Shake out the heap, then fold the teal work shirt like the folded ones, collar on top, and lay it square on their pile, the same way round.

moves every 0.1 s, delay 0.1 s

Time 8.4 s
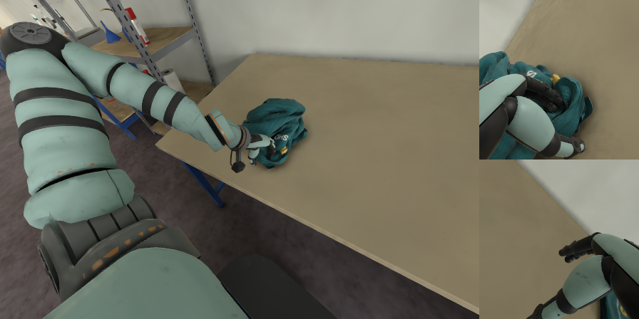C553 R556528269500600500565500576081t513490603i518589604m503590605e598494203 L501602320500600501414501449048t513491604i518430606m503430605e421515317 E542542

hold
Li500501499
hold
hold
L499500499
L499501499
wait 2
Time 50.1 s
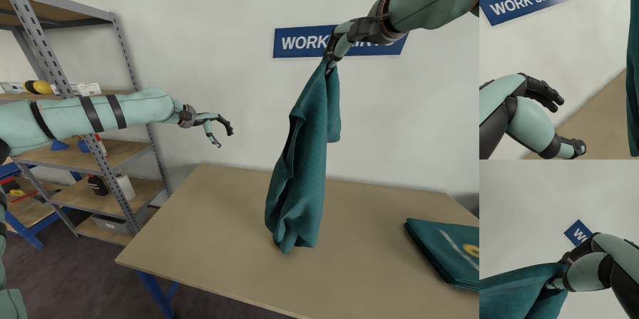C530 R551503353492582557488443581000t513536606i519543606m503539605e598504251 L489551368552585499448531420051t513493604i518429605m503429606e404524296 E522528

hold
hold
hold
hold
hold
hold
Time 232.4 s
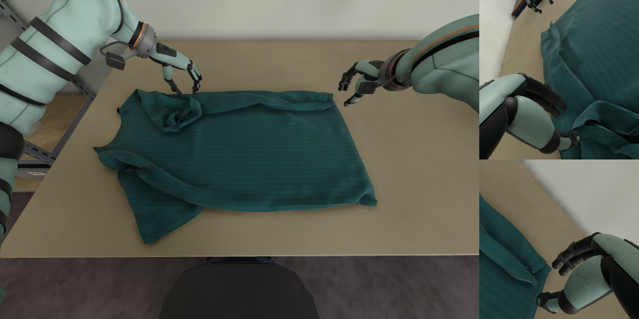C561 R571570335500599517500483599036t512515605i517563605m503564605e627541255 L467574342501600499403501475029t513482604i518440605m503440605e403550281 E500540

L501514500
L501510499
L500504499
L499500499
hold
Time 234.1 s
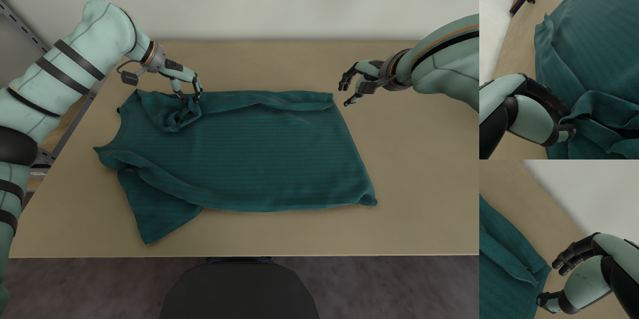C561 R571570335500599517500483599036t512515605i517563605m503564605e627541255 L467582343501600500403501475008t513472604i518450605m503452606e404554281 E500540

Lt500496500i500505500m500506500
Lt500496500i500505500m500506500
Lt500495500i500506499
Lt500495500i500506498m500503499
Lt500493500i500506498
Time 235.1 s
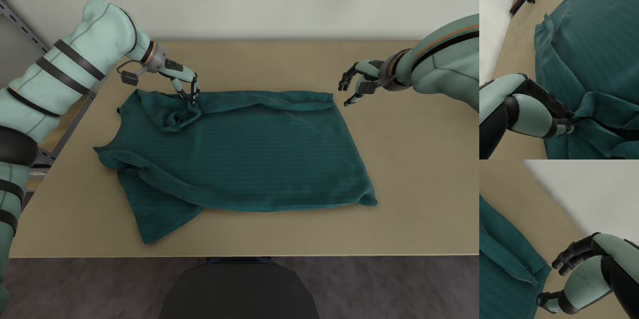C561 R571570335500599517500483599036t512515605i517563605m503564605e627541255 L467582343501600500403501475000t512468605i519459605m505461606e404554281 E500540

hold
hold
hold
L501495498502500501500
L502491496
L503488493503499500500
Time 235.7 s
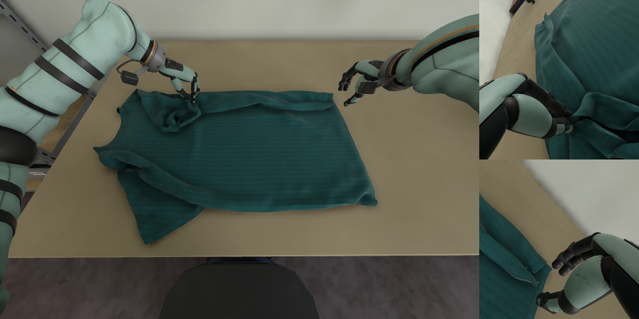C561 R571570335500599517500483599036t512515605i517563605m503564605e627541255 L468581342500600501403500475000t511467605i518458605m503463605e403554280 E500540

L505486491505498500500
L507486488506498500500
L509489485507498500500e492495495
L510494482508499500500
L511498481509500499500
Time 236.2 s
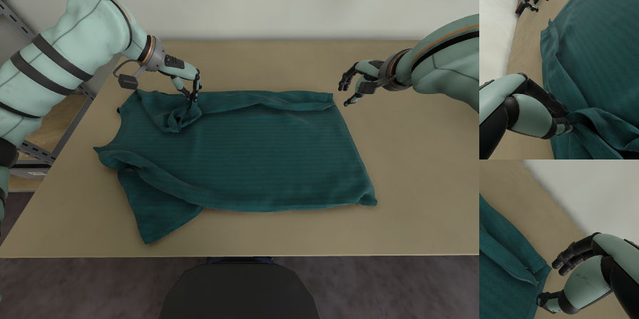C561 R571570335500599517500483599036t512515605i517563605m503564605e627541255 L471575337499599512404503471000t511467605i518458605m503463605e399551278 E500540

L510500481508501499500
L510501480508501500500
L510503480508500501500
L510505481509500502500
L509508482509500503500i496525485
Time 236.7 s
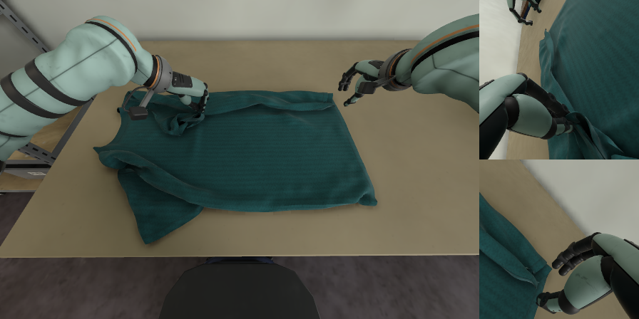C561 R571570335500599517500483599036t512515605i517563605m503564605e627542255 L477576327498596529404507473000t511467605i518458605m503463604e395552274 E500540

L508511484509500504500
L507512486508500504500
L506512489506500503500
L504509492505500503500
L502506494504500502500
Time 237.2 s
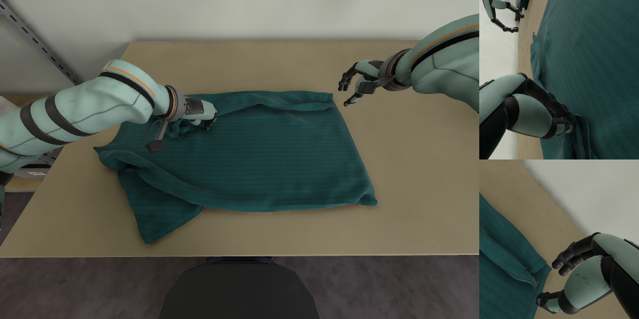C561 R571570335500599517500483599036t512515605i517563605m503564605e627542255 L481583321492590542404504473000t511467605i518458605m503463604e394557273 E500540

L501503496
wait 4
Lt506464479i496524486m501510494
Lt504476488i498513493m500501498
Lt502499498i499494500m500485502
Lt501515500i500483501m500478501
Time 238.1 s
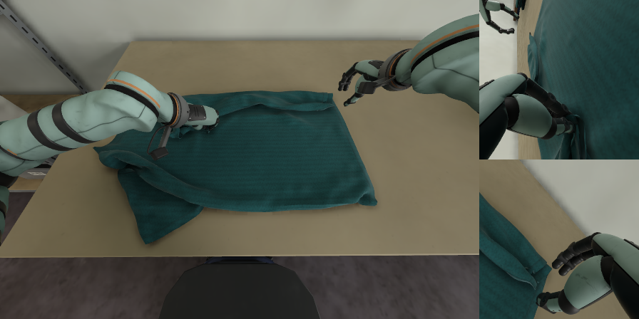C561 R571570335500599517500483599036t512515605i517563605m503564605e627542255 L481584320491589545404504473000t511467605i518458606m504462605e394558273 E500540

Lt502519500i500481500
Lt501519500i500482499m501484499
Lt500508500i500493499m500493500
Lt500502500m500497500
Lt500499500i500502500
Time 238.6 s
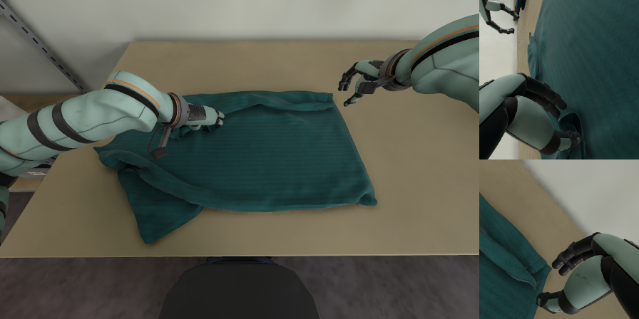C561 R571570335500599517500483599036t512515605i517563605m503564605e627542255 L481584320491589545404504473034t513484604i518437605m504438605e394558273 E500540

Lm500501500
Lt500499500
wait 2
L499496498499499500500
L499492497497499499500
L500488497494500498500
L499485497492500497500
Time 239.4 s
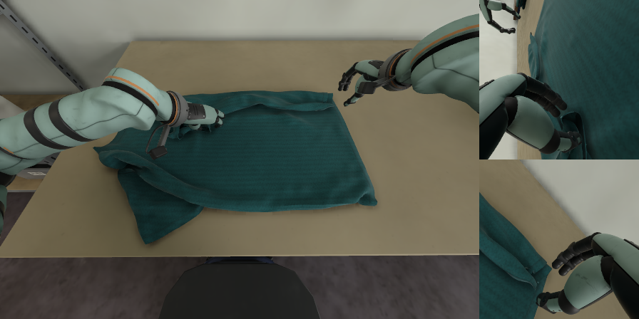C561 R571570335500599517500483599036t512515605i517563605m503564605e627542255 L481583319491590543404504472032t513483605i518439605m504438605e394557273 E500540

L498482497491499497500
L496481498489497497500
L493482499488496496500
L489484501489496496500
L487486501491496497500
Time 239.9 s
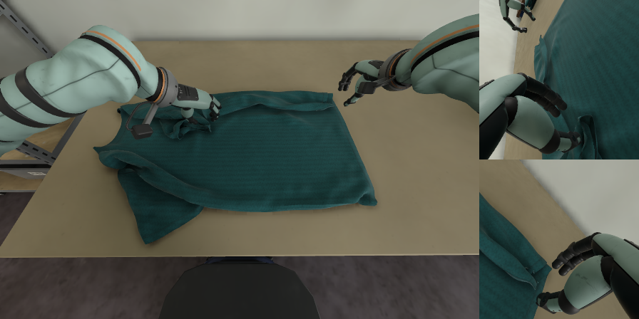C561 R571570335500599517500483599036t512515605i517563605m503564605e627542255 L480575318496597525405504468032t513483604i518439605m504438605e394549274 E500540

L487489501492496497500
L490492501493498498500
L492494501496499499500
L496496500498499499500
hold
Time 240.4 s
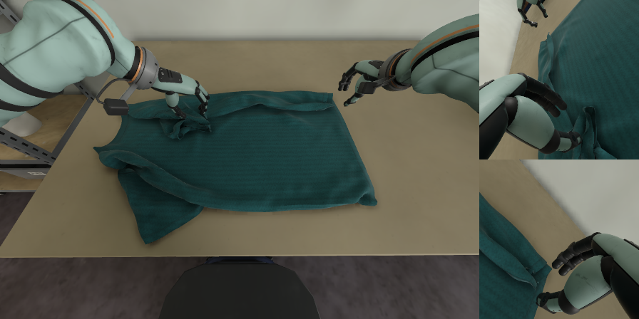C561 R571570335500599517500483599036t512515605i517563605m503564605e627542255 L474570319499599511407503463032t513483605i518439605m504438605e391546271 E500540

hold
L496499499500501502500
L492499498499503504500
L488499498497505505500
L485500499496506507500
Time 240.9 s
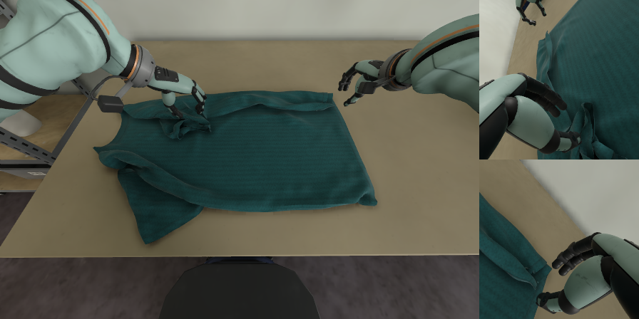C561 R571570335500599517500483599036t512515605i517563605m503564605e627542255 L472570319497600509407501464032t513483605i518439605m504438605e391545271 E500540

L483502499496507509500
L483504499495508511500
L487505499494509511500
L491507499495509510500
L494512499497505507500
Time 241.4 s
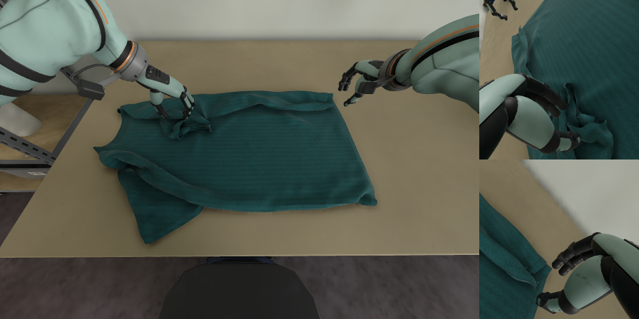C561 R571570335500599517500483599036t512515605i517563605m503564605e627542255 L463572318481598502404482479032t513483605i518439605m504438605e392542272 E500540

L496517498
L497518498
R499498498 L498516499
L500512499
L500508498
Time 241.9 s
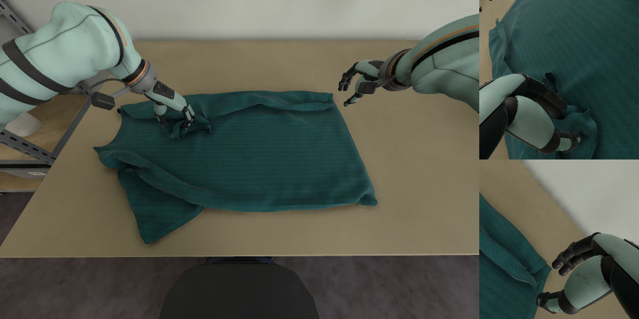C561 R571570335500599517500483599036t512515605i517563605m503564605e627541255 L461581318475597500404476484032t513483605i518439605m504438605e392545273 E500540

L500504499
L500500499
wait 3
Lt500497500i500502500m500503500
Lt500495500i500504500m500505500
Li500504500m500505500
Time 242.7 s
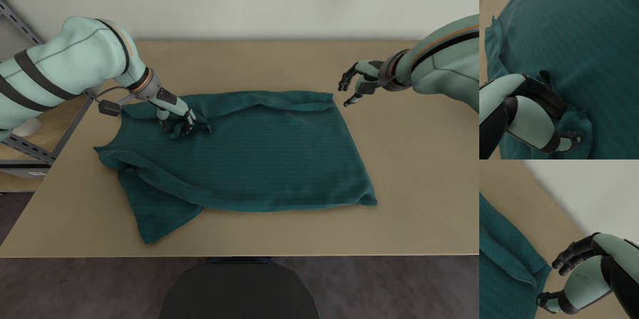C561 R571570335500599517500483599036t512515605i517563605m503564605e627541255 L461584318475597500404476484031t513483605i518439605m504439605e392547273 E500540

Lt500495500i500504500m500505500
Lt500496500i500504500m500505500
Lt500496500i500504500m500505500
Lt500496500i500504500m500505500
Lt500496500i500504500m500505500
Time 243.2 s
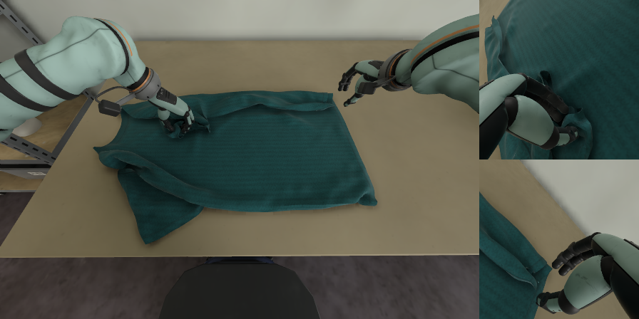C561 R571570335500599517500483599036t512515605i517563605m503564605e627541255 L461584318475597500404476484017t513476605i518445605m504447605e392547273 E500540

Lt500496500i500505500m500505500
Lt500495500i500505500m500505500
Lt500495500i500505500m500505500
Lt500495500i500505500m500506500
Lt500495500i500505500m500506500
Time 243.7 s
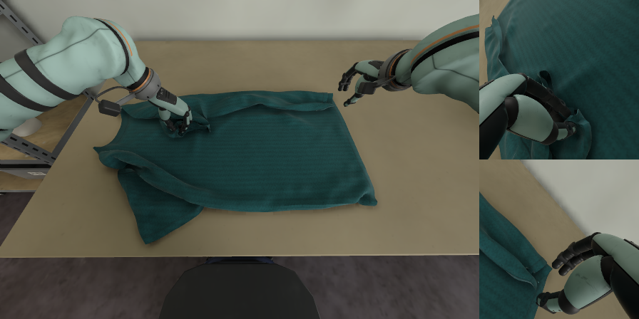C561 R571570335500599517500483599036t512515605i517563605m503564605e627541255 L461584318475597500404476484004t513470605i518452605m504454606e392547273 E500540

Lt500495500i500506500m500506500
Lt499494500i500506499m500505499
Lt500492499i500507498
Lt501489497i499507498m500505498
Lt502476490i498515494m501509495
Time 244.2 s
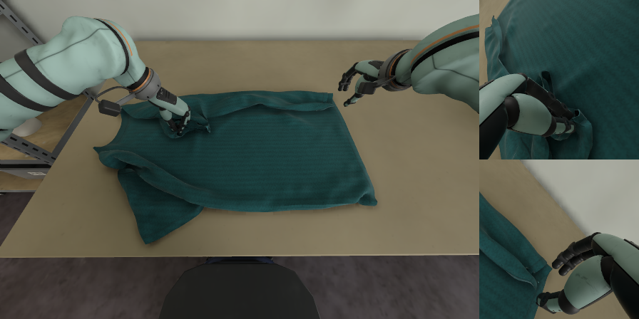C561 R571570335500599517500483599036t512515605i517563605m503564605e627541255 L461584318475597500404476484000t512468606i518456606m503459607e392547273 E500540

Lt505464480i497523488m502514492
Lt506461477i497526486m502514491
Li498525486
hold
hold
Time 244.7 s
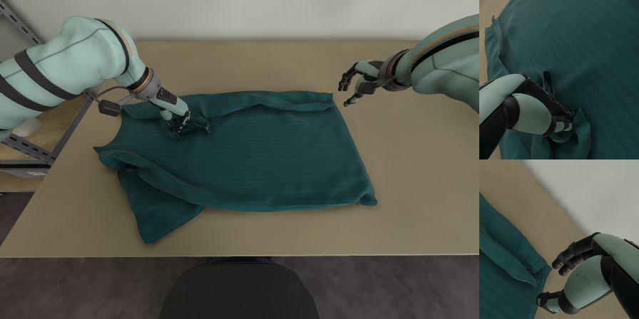C561 R571570335500599517500483599036t512515605i517563605m503564605e627541255 L461584318475597500404476484000t511465605i518460605m503461606e392547273 E500540

hold
Lt506470481
hold
hold
hold
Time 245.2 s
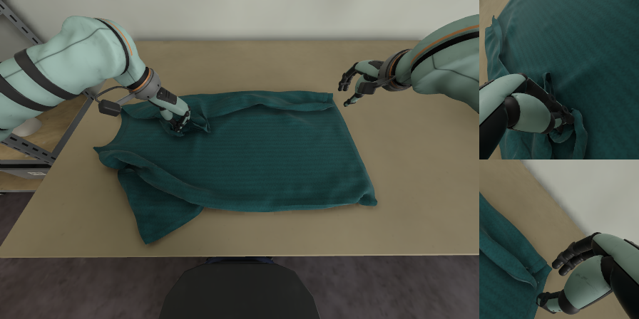C561 R571570335500599517500483599036t512515605i517563605m503564605e627541255 L461584318475597500404475484000t512456602i518461604m503461606e392547273 E500540

Lt507478486i497518489m501506496
L499498499
L499496498501499498500
L499493496503498496500
L497490493504496495500
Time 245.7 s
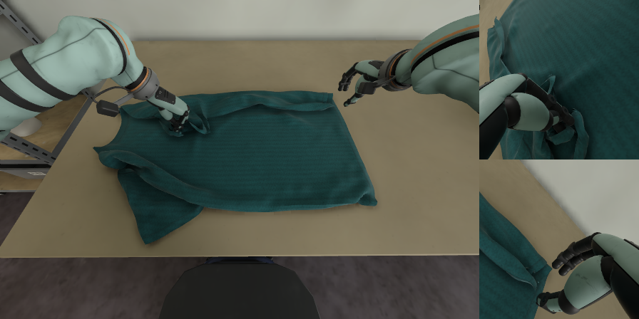C561 R571570335500599517500483599036t512515605i517563605m503564605e627541255 L461583317477597501404478482000t510450600i518464603m504468602e392547272 E500540

L496489490506495493500
L496491487507494491500
L496494485508493490500
L495497483509495491500
L495501482509498493500
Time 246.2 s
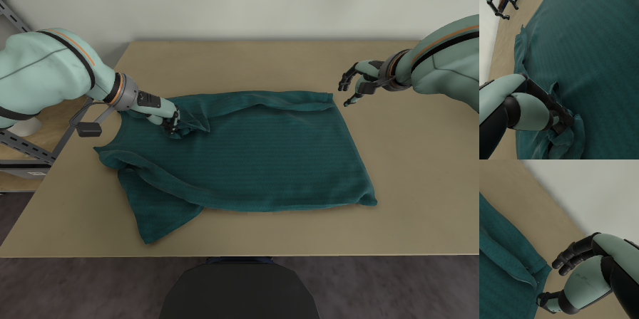C561 R571570335500599517500483599036t512515605i517563605m503564605e627542255 L460579312491599512405495470000t510450600i518464603m504468602e383546262 E500540

L496504482509499493500
L496505482509499494500
L496507485508498497500
L498509488507498498500
L499508491505499499500
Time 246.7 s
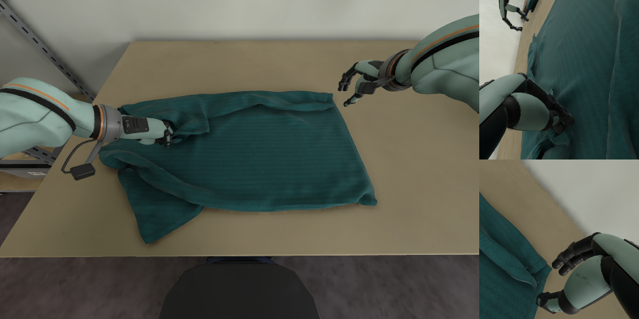C561 R571570335500599517500483599036t512515605i517563605m503564605e627542255 L458583304500596529406510467000t510450600i517464603m504468602e374545247 E500540

L499505494503499500500
L500502497
hold
hold
hold
hold
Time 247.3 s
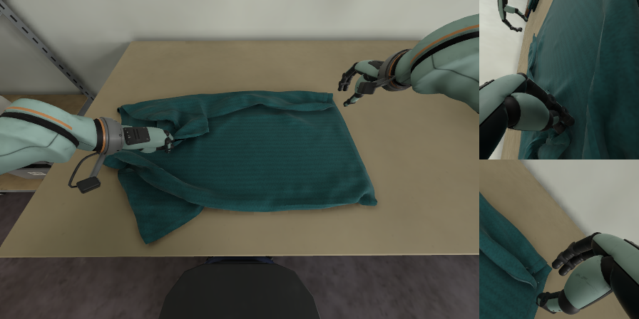C561 R571570335500599517500483599036t512515605i517563605m503564605e627542255 L458585302500595532406511467000t510450600i517465603m504468602e373545244 E500540

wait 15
Li497516490m501505497
Lt505491494i499507495m500497500
Lt503514503i501488503m498483504
Lt502529505i501476503m499472504
Lt502529505i501479502m499474505
Li501481503m499478506
Lt501530508i500479505
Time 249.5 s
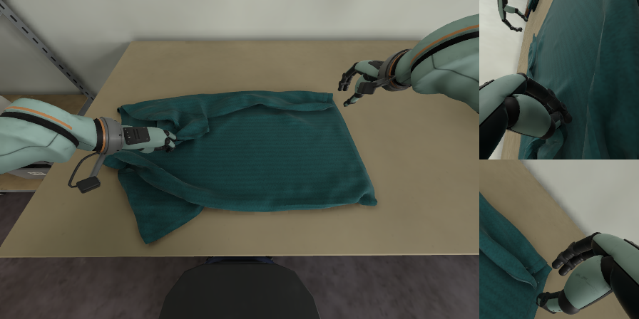C561 R571570335500599517500483599036t512515605i517563605m503564605e627542255 L458585302500595532406511467000t512452596i517461600m504463596e373545244 E500540

Lt501531508i500478506
hold
Li501477506m499481508
Li501477507m499480509
hold
Lm499481509
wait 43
L500496497
L500492496
L500488494499499499500
L500486494497499499500
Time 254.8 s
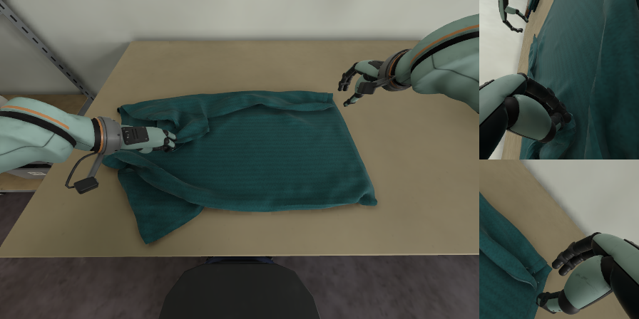C561 R571570335500599517500483599036t512515605i517563605m503564605e627542255 L458584301500595533406511467000t511453596i517462598m504463595e373543243 E500540

L499483496496499500500
L497481498494498500500
L494481500493497499500
L491483503493496499500t500530508i502476508
L488485504493496499500m498480509
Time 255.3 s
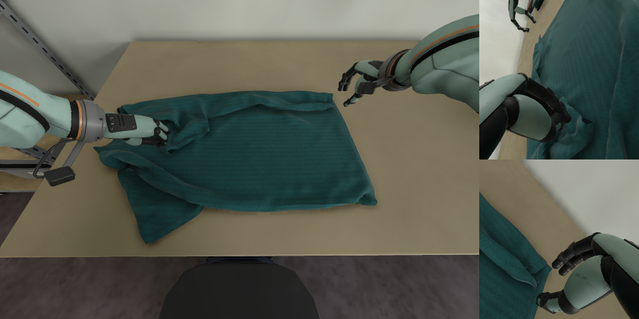C561 R571570335500599517500483599036t512515605i517563605m503564605e627542255 L456575300500597524408509462000t511453596i517462598m504463595e373537242 E500540

L486487505494497499500t499531507i503476508
L486490506495498499500i503476509m498480510
L488492506495498500500i504475509m497480510
L490494505496498500500t498529506i504475509
L493495503t497525505i502485504
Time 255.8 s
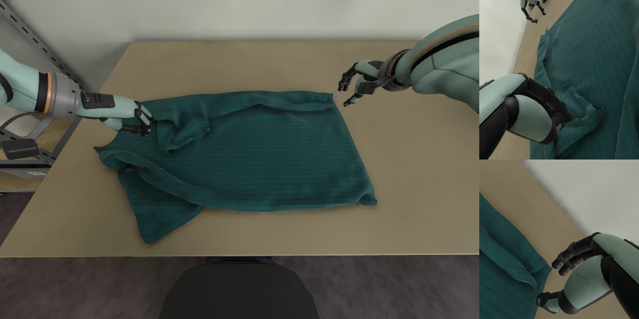C561 R571570335500599517500483599036t512515605i517563605m503564605e627542255 L450569303500599512410506456000t513459597i519452604m504460597e373534241 E500540

Li499496500m500490503
L499498499t501503501i498499499
Li498500499
Lt501500501i499500499m501499500
L500499500500499500500t501501501i499499499m501498499
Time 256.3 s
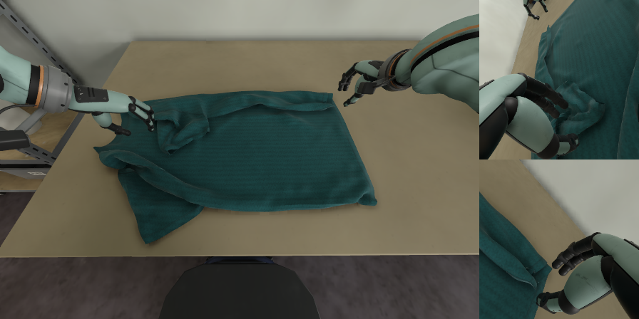C561 R571570335500599517500483599036t512515605i517563605m503564605e627542255 L448568304501599511411505456033t511484603i519437607m502438606e373533241 E500540

L498499502499497500500t501504501i499497499m501496499
L496499504499495500500t501503501
L494499507499492500500t501502501m501498500
L493499510499489499500
L491499513499487499500
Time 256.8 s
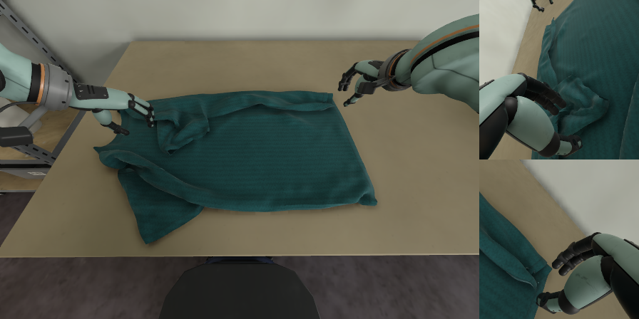C561 R571570335500599517500483599036t512515605i517563605m503564605e627542255 L446569306500600509414505449040t512487604i518435606m503434605e373533241 E500540

L490500514499485500500
L490500514499485500500
L490499514499485499500
L490500514498485499500
L490500515499485500500
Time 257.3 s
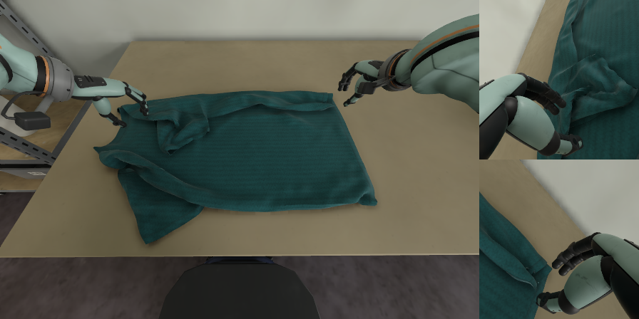C561 R571570335500599517500483599036t512515605i517563605m503564605e627542255 L441569314499600506431504427040t512487605i518434606m504434605e374534243 E500540

L490500515499485500500
L491499514499485500500
L490499514499485500500
L490499514499485499500
L491500513499487499500
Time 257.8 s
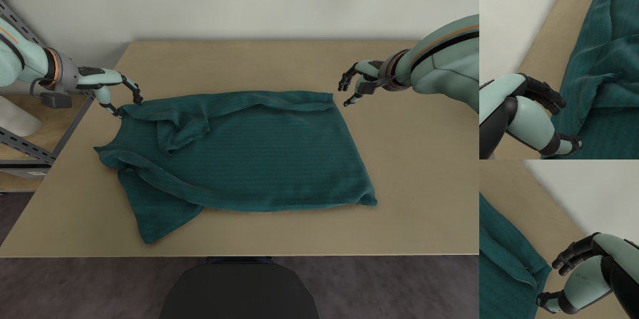C561 R571570335500599517500483599036t512515605i517563605m503564605e627542255 L435570323499600502455502411040t512487605i518434606m504434605e375536247 E500540

L492500511499488500500
L494499508499491500500
L496498505500493500500
L498499502
L499499500
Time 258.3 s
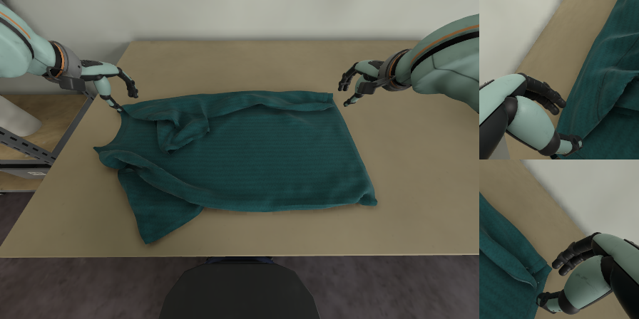C561 R571570335500599517500483599036t512515605i517563605m503564605e627542255 L431570329500600500474500403040t512487605i518434606m504434605e377537251 E500540

hold
hold
L500501500500501500500
L500503502
L500506503500502500500
L500509504500504500500
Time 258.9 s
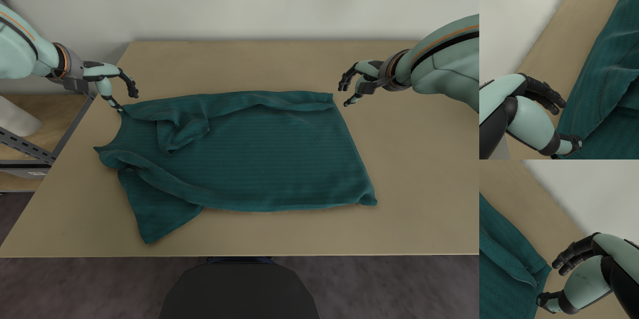C561 R571570335500599517500483599036t512515605i517563605m503564605e627542255 L431572330500600500474500403040t512487605i518434606m504434605e377538251 E500540

L500511505500504500500
L499513504500504500500
L500514503500504500500
L500514502
L500513501
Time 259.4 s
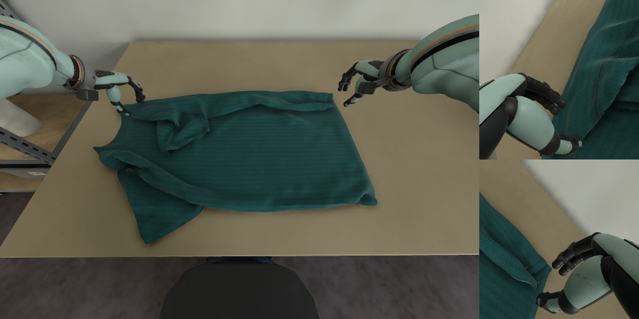C561 R571570335500599517500483599036t512515605i517563605m503564605e627542255 L431579332500600499467499406040t512487605i518434606m504434605e377542253 E500540

L500511501
L500508500
L500505499
L500502499
hold
